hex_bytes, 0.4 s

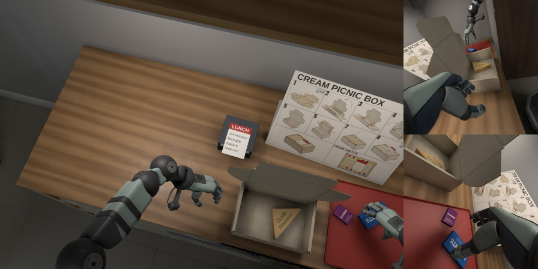R 516 982 108, 9 99 5, -48 0 88, 75, tips 13 -3 105, 17 85 106, 3 84 105, -10 84 102. L 19 953 168, 11 91 -41, -97 0 -26, 37, tips 13 -15 104, 18 -64 105, 3 -64 105, -10 -64 102. Base. Camera 1952, 0 93 37, 100 0 0

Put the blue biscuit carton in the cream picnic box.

5398049078157A29191D78007EF7F47FF7E27FC8017E78008007F38007FA7FE8008008008008B3800800800800800800800800800800800800800800800
